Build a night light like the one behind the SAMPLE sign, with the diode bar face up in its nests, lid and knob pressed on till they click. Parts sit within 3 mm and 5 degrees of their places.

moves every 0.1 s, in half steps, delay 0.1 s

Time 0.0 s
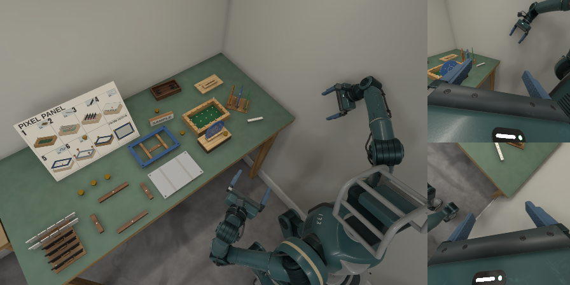C559 R642727440465590526490469595110e649677352 L550721342548507588587513452110e527792291

hold
B504501503
B513504511
B526508521
B538512531
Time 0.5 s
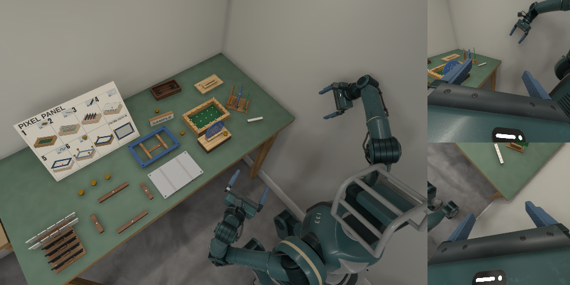C559 R637727442464590525489469594110e647677353 L547721342546507589588514454110e526792291

B548515539
B555518545
B559520549
B560521550
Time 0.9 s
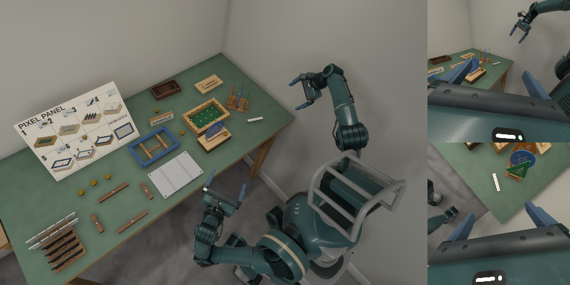C559 R601727453461590521477469592110e624677365 L524721343535507593593513465110e510792290

B557519548
B551517543
B544514537
B534511528
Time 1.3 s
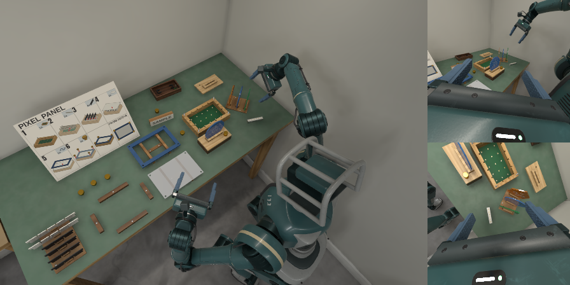C559 R558727460459590515465469588110e593677376 L497721340522507597597513477110e491792286

B521507518
B508503507
hold
hold
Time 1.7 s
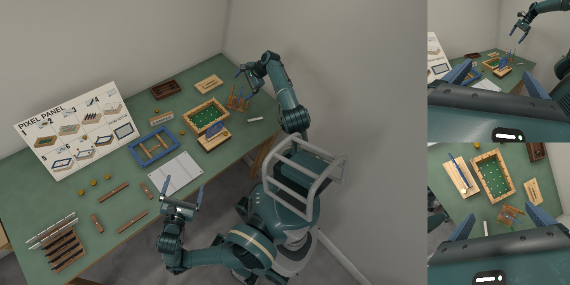C559 R544727461458590513461469587110e579677379 L489721338517507598597513482110e483792283

hold
hold
hold
hold
R512518500496500502460e494504506
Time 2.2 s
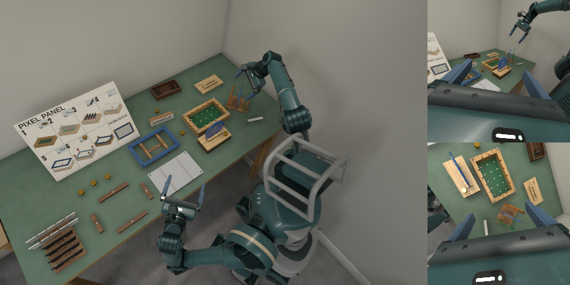C559 R545727461458590513461469587110e580677379 L489721339517507598597513482110e484792283

R526540501490502504460e485506513
R542562504484502505460e481510525
R552574504482504509500e495506538
R556582504480504509500e500506550
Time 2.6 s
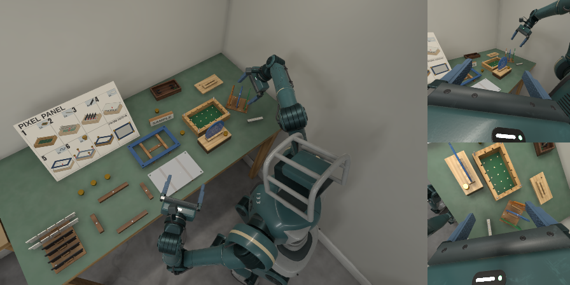C559 R552737461455589506463475589110e578678382 L489721338517507598597513482110e484792283

R558584504480504509500e502508560
R560586504480504509460e497514572
R560584504480504509460e501520578
R558584504480504509460
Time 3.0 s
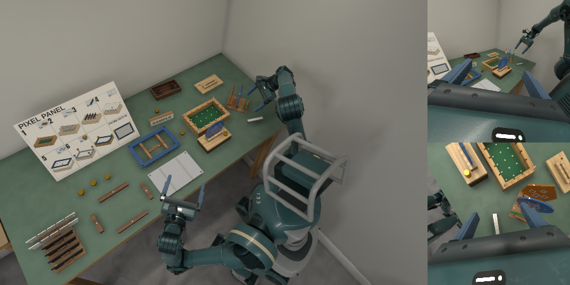C559 R564755462448585495467486593086e578680395 L489721338517507598597513482110e483792283

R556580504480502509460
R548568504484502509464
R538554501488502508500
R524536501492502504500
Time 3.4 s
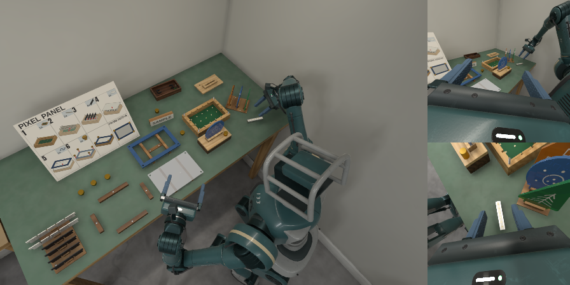C559 R575771463442580484469497595050e583684413 L489721339517507598597513482110e483792283

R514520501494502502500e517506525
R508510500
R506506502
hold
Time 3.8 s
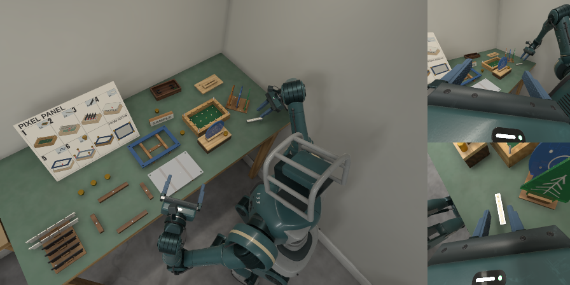C559 R578775463440578482470500596036e586686419 L489721339517507598597513482110e484792283

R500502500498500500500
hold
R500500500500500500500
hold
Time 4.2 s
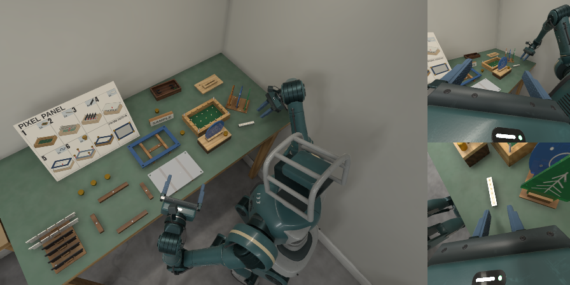C559 R578776463441578481470501596036e587686420 L489721339517507598597513482110e484792283

hold
hold
R482508489
R463514479
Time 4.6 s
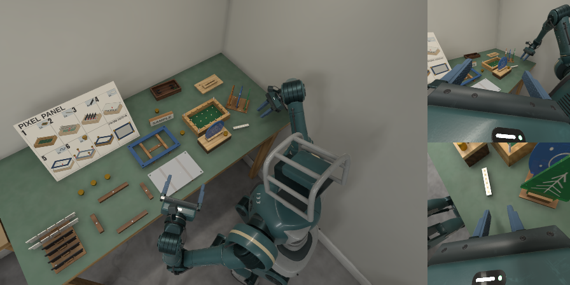C559 R578776463441578481471500596036e587686420 L489721339517507598597513482110e484792283

R449520470500498500500
R445524468
R447530470500498500500e475504485
R453536474
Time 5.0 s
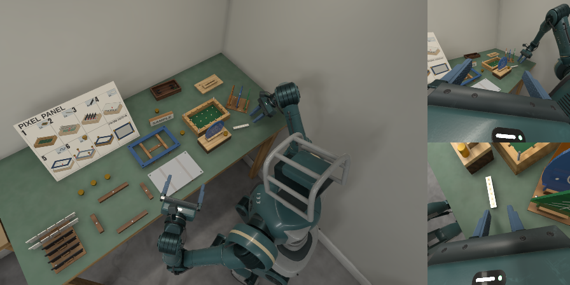C559 R567780457441578481470500595036e580687416 L489721339517507598597513482110e484792283

R469534483
R484528493
R494518498
R496512498
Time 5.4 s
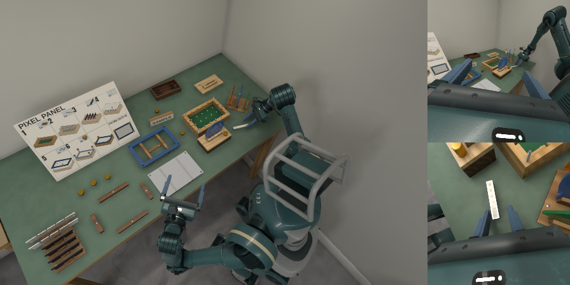C559 R561787454441578481469500595036e577689416 L489721339517507598597513482110e484792283

hold
R500502500
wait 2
R500500500
hold
R500498500
R500480500
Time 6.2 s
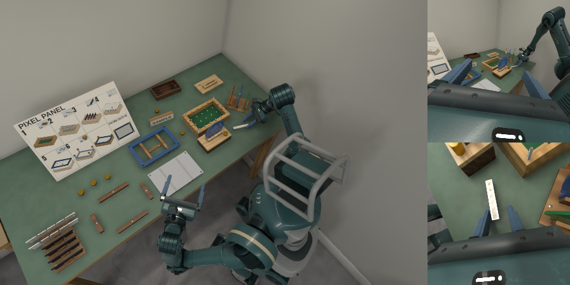C559 R561788454441578481469500595036e576690417 L489721339517507598597513482110e484792283

R496462498
R484462489
R471476481
R467500479500498500500e477502475
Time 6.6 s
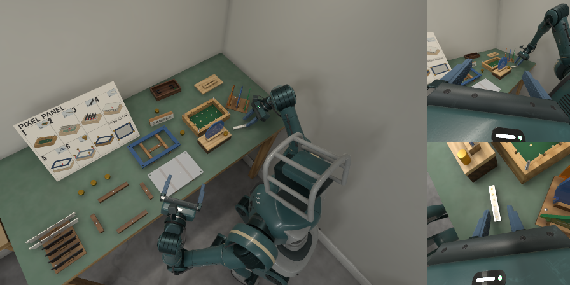C559 R560782453441578481469500595036e576687412 L489721338517507598597513482110e484792283

R469518481e465518485
R480528489e470522501
R492530496e483518513
R500524500500500502500e489516514
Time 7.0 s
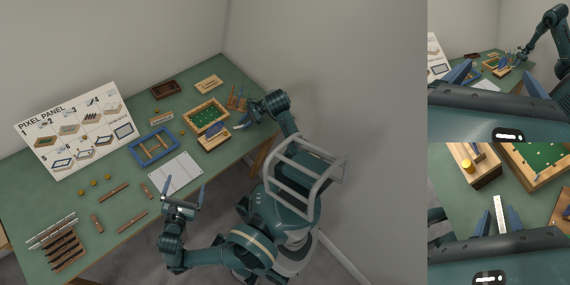C559 R553784449441578480468500595036e570690408 L489721339517507598597513482110e483792283

R502514500e486516505
R502506500e484514499
R500504500e484512497
hold
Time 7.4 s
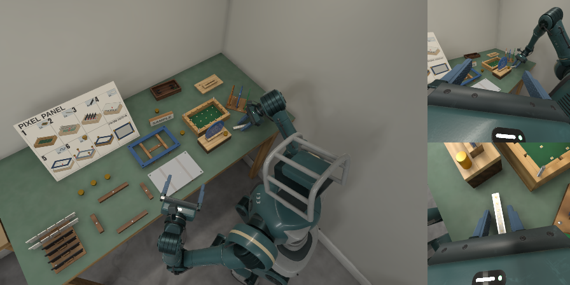C559 R553788449440578480468500595036e567693410 L489721339517507598597513482110e483792283

hold
hold
hold
R500500500500500500464
hold
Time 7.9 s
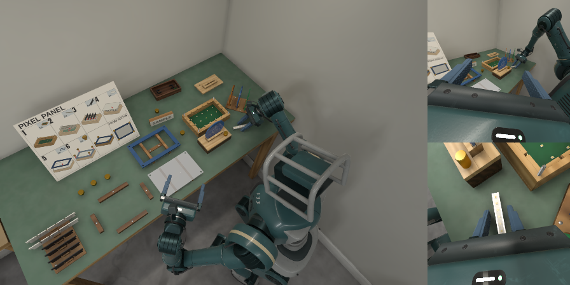C559 R553788449440578480468500595036e566694410 L489721339517507598597513482110e483792283

hold
hold
hold
hold
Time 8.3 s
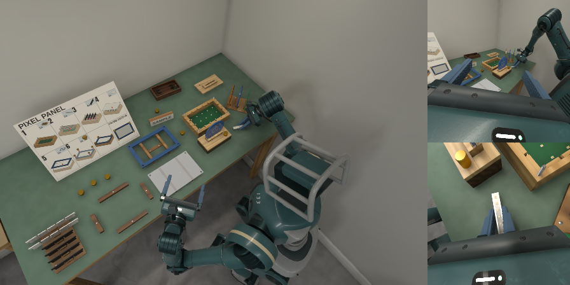C559 R553788449440578480468500595015e566694410 L489721339517507598597513482110e483792283

R500496500
R500480500
R502462502
R512454508500502500500
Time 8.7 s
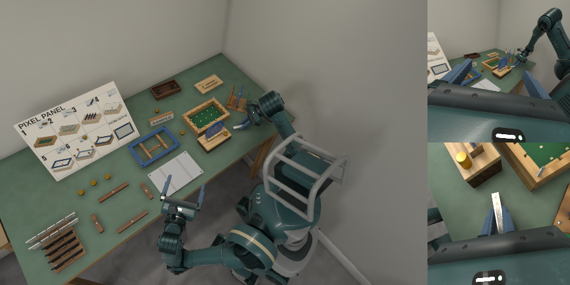C559 R553787449440578480468500595015e566693409 L489721339517507598597513482110e483792283

R523456517500506500500
R539454527500510500500
R553450536500512500500
R560446542500514500500e538478511
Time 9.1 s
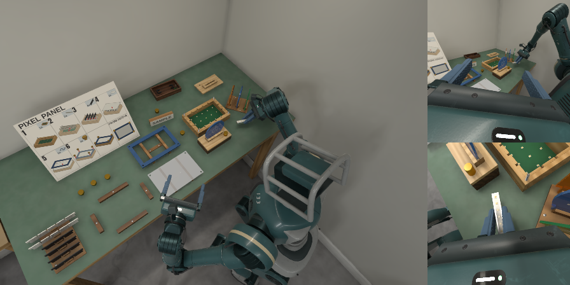C559 R558777452440578483472499596015e569689406 L489721339517507598597513482110e483792283

R562444542500516500500e542478512
R561448540500514500500e536482511
R551456536500512500500e530488511
R537466527500508498500
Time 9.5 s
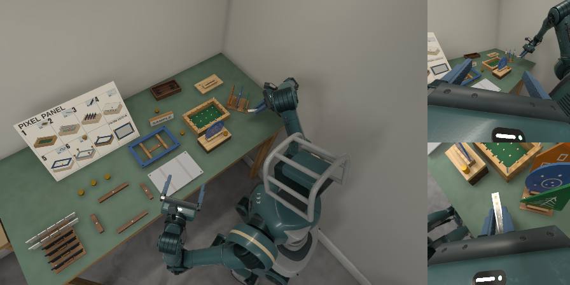C559 R572765461438578489483500598015e577685409 L489721338517507598597513482110e484792283

R523478517500506498500
R510490506
R504498502
hold
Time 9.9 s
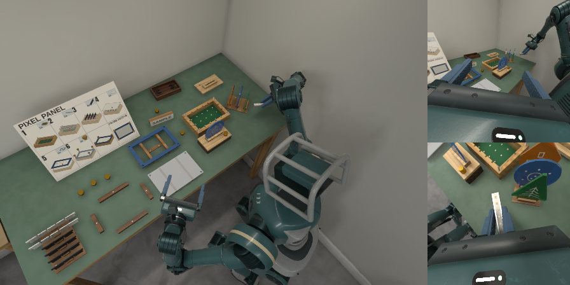C559 R577760465438578492488500599015e580684410 L489721339517507598597513482110e484792283

hold
hold
R498492500e502492500 L500492500e500492500
R498478500e502478500 L500478500e500478500
R500462500e502464500 L500462500e500464500
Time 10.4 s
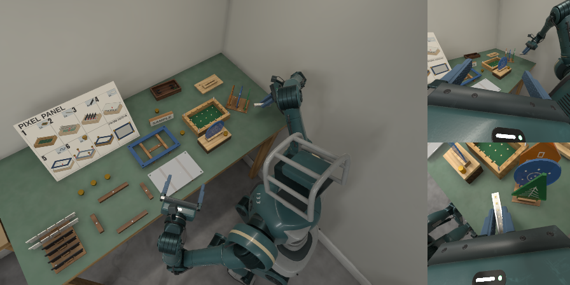C559 R577759465438578492488500599015e581683410 L489720339517507598597513482110e483791283

R500452500e500456498 L500452500e496452500
R500446500e500454496 L500446500e494446500
R500450500e500456498 L500450500e496450500
R500456500e500458500 L500458500e500458500
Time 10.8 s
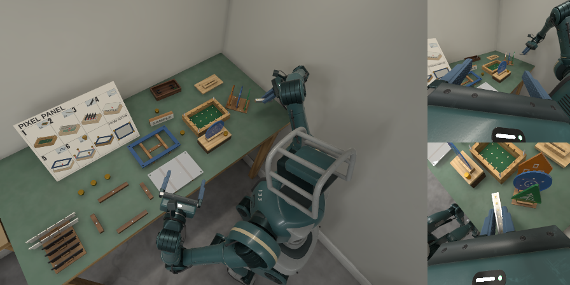C559 R577750465438578492488500599015e581674409 L489710339517507598597513482110e482781283

R500460500e500458502 L500462500e502462500
R500460500e502458502 L500460500e502460500
R500460500e502458502 L500458500e500458500
R500458500e500458502 L500458500e500458500
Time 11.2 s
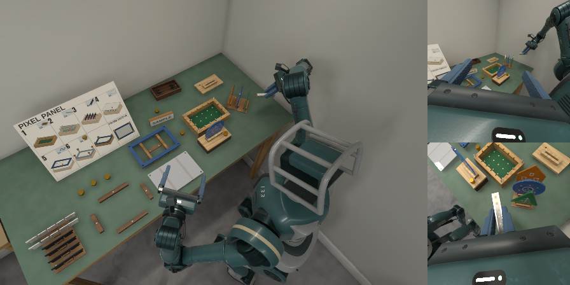C559 R577740465438578492487500599015e581665409 L489701339517507598597513482110e482772283

R500462500e500458502 L500462500e504462500
R500472500e500462506 L500474500e510472500
L500488500
R500498500
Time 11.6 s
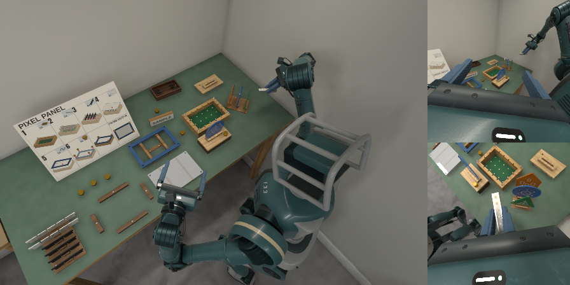C559 R577732465438578492487500599015e581656410 L489693339517507598597513482110e483764283

hold
hold
hold
hold
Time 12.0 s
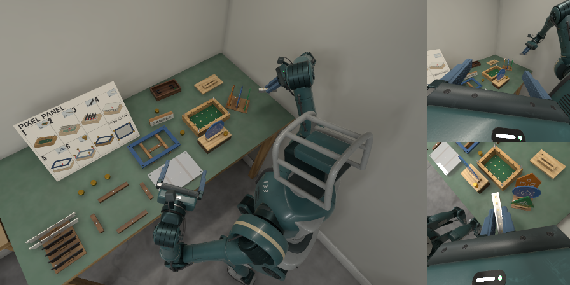C559 R577732465438578492487500599015e581656410 L489693339517507598597513482110e484764283

B500499504
B501497512
B502495522
R500500500 B503493531
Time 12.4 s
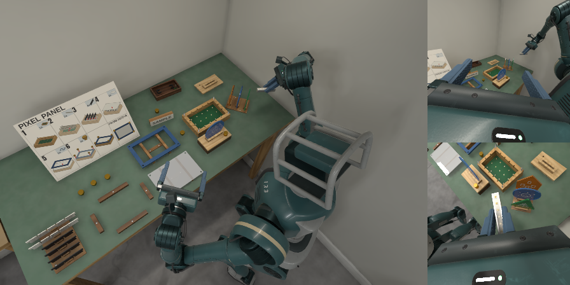C559 R574732466438578491485500599015e580656410 L489693337515507599598513484110e484764282

B504491540
B505489548
B506487556
B507486562
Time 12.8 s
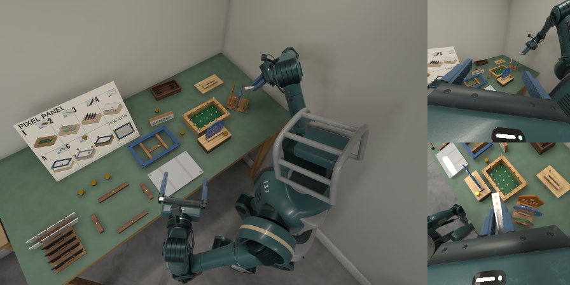C559 R558732467440578483473500596015e571656412 L489693328502507600599513497110e491764274

B508485569
B508484573
B509482578
B509482580
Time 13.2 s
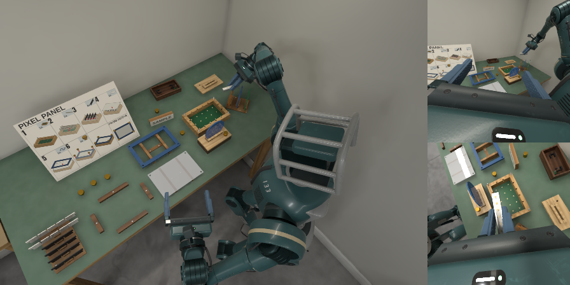C559 R529732464445578471453500588015e554656414 L492693315482507598598513517110e504764263

B509482582
B509482582
B509481582
B509482580
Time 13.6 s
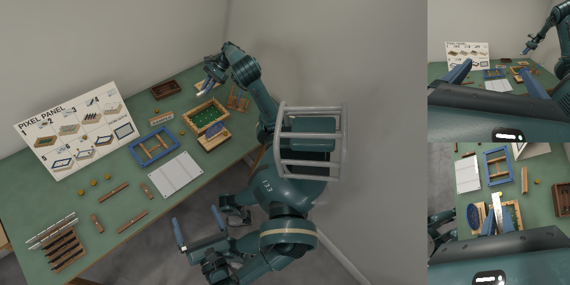C559 R498732454454578459433500574015e535656411 L498693300458507591590513541110e522764252

B509483578
B509484573
B508485568
B507486563
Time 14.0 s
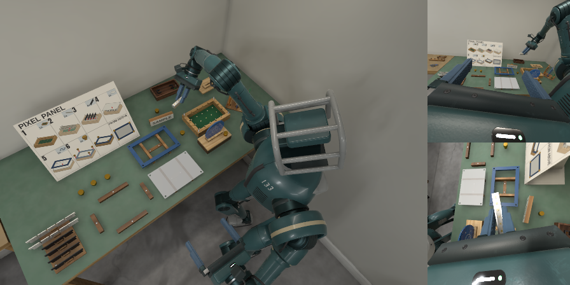C559 R472732438464578449418500557015e517656404 L507693288439507579579513560110e542764247

B506487556
B505489548
B504491539
B503493531
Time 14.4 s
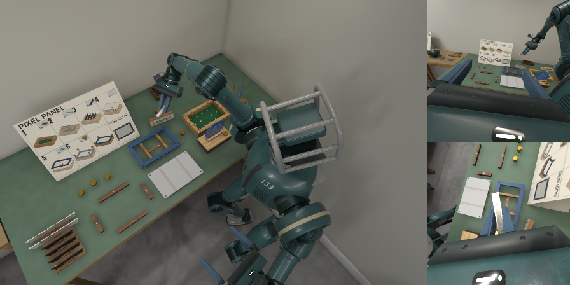C559 R456732423473578444410500543015e505656397 L515693281427507568568513572110e556764246

B502495523
B501497513
hold
hold
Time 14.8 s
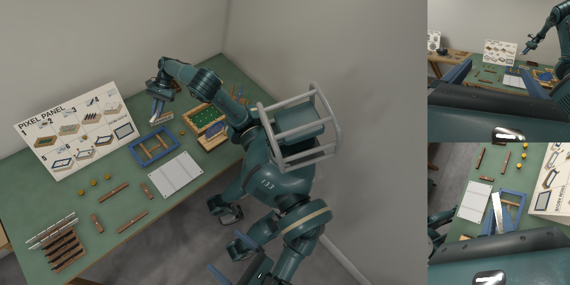C559 R451732417476578443408500538015e501656393 L518693278423507564564513576110e563764246

R499512520500504500500 B500500500
R496524544500508500500
R493538570500514500500
R493546586500516500500e467520569
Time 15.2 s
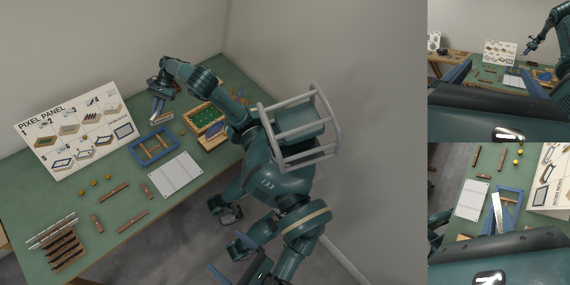C559 R451736424474578443409500542015e499657396 L518693278423507564564513576110e563764246

R495550594500518500500e467524579
R494552598500520500500e469530579
R492552598500520500500e473536579
R492550598502520500500e477538577
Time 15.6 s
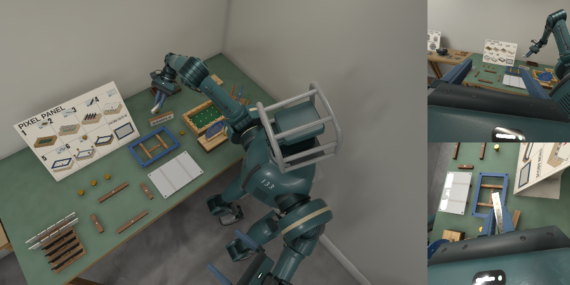C559 R449747444467578447416501554015e491662412 L518693278423507564564513576110e563764246

R494546602502520500500e481542577
R494540602500520500500e489544578
R494536604500520500500e495546578
R492532608502522500500e499548576
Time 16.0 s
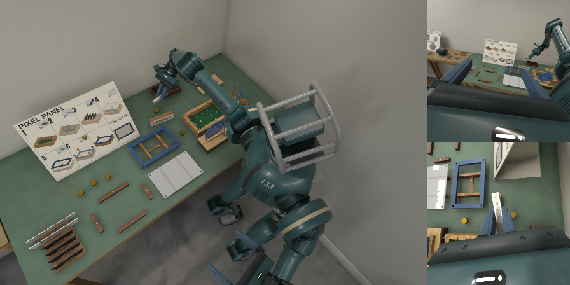C559 R448756466460578452424501565015e487671429 L518693278423507564564513576110e563764246

R492532608502522502500e503550572
R494534606500522502500e507556572
R494544600500520500500e511562572
R493556592500518500500e515568569
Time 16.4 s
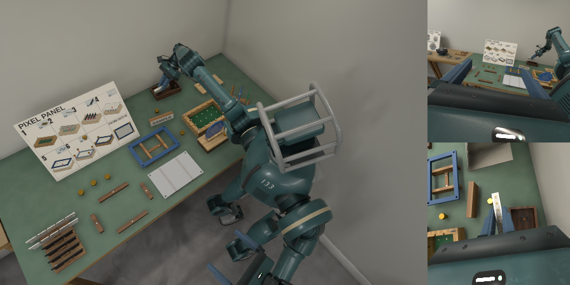C559 R447764489453578459435501576015e488683446 L518693278423507564564513576110e563764246

R493560576500516502500e518566559
R496558558502512502500e518558549
R497546538502508500500
R497530522500506500500
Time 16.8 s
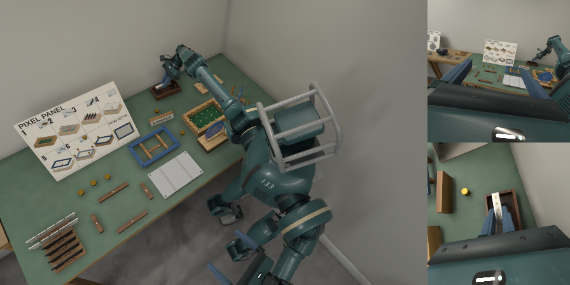C559 R446776504449578464443501582015e492697459 L518693279423507564564513576110e563764246

R498518512
R500510506
R500504502
hold
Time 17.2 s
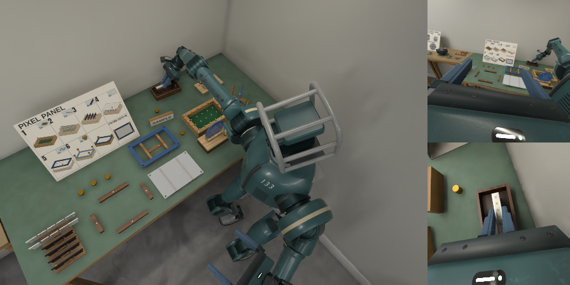C559 R446780506448578465445501583015e493702462 L518693278423507564564513576110e563764246

R500500500
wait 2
R500500500504500500500
R502502502510500502500
R506502502516500503500
R508502504520498503500
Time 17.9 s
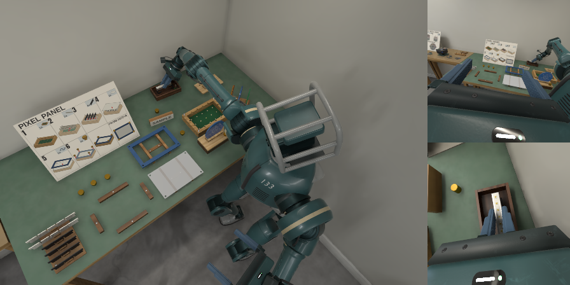C559 R446781506448579468445498583015e493701461 L518693278423507564564513576110e563764246

R506504504520498505500
R504506502516500505500
R504508502510500502500
R502508502506500500500
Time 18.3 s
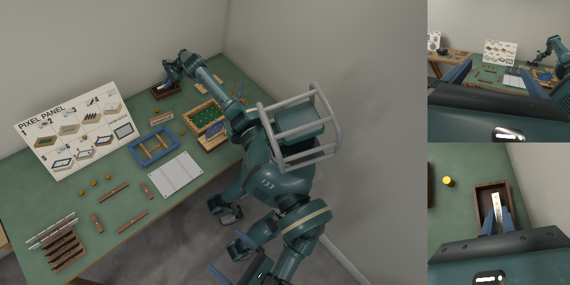C559 R447781507445581478444485582015e491696458 L518693278423507564564513576110e563764246

R500510500
R498510498
R498508498498500502500
R496504498498500504500
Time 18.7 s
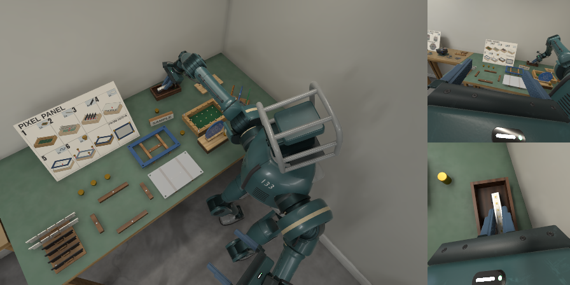C559 R447783507445581480444482581015e490696457 L518693278423507564564513576110e563764246

R498506498496500506500
R498506498494500508500
R500506498496500506500
R500506498498500502500
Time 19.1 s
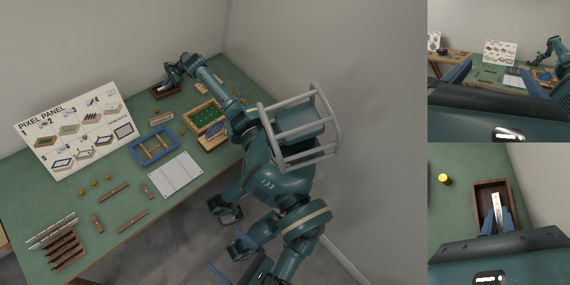C559 R447784507441578478445482582015e492698460 L518693278423507564564513576110e563764246

R502506496496500498500
R502506496492500494500
R500508498488500492500
R500506500484500491500
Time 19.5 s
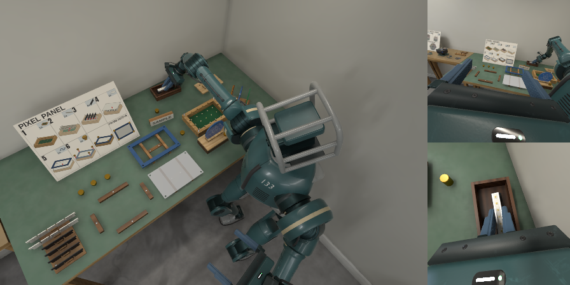C559 R447785507442578476445485582015e492699460 L518693278423507564564513576110e563764246

R498506502484500491500
R498506504486500489500
R500504504492500494500
R500502502
